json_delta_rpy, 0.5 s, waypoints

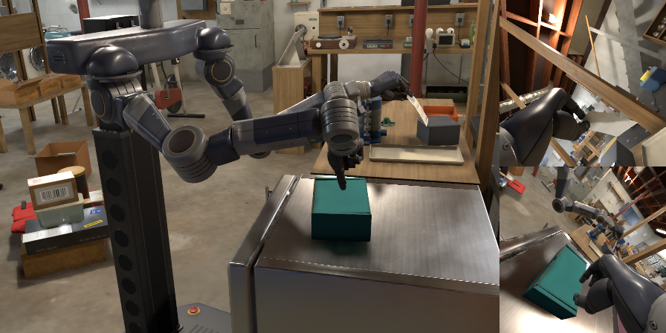R 591 -62 1001, 5 25 -97, -37 90 21, 12, tips 15 28 124, 15 65 126, 6 44 74, -10 40 66, -22 39 60. L 595 539 1062, 57 66 -49, -59 -8 -80, 0, tips 15 -40 124, 17 -51 125, 7 -44 64, -10 -42 57, -22 -41 52. Base. Camera 940 -1057 1438, -48 80 -36, 87 49 -5

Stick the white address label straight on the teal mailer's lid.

{"right": {"position": {"x": -0.2, "y": -0.2, "z": 0.3}, "grip": 0.13, "thumb": {"thumb_x": 0.0, "thumb_y": -0.5, "thumb_z": 0.6}, "index": {"index_x": -0.2, "index_y": 0.4, "index_z": 0.0}, "middle": {"middle_x": -0.1, "middle_y": 0.0, "middle_z": 0.3}, "little": {"little_x": 0.2, "little_y": 0.0, "little_z": 0.1}}, "left": {"position": {"x": -10.5, "y": -118.8, "z": 1.8}, "rotation": {"roll": -0.9, "pitch": 1.5, "yaw": -17.8}, "thumb": {"thumb_x": 3.3, "thumb_y": -13.0, "thumb_z": -4.8}, "index": {"index_x": 2.0, "index_y": 13.0, "index_z": -5.0}, "middle": {"middle_x": 0.0, "middle_y": -1.0, "middle_z": -0.8}, "ring": {"ring_x": -0.1, "ring_y": -0.2, "ring_z": -0.6}, "little": {"little_x": 0.1, "little_y": -1.0, "little_z": -0.8}}, "base": {"forward": 0.0, "left": -0.1, "turn_left": 0.0}}
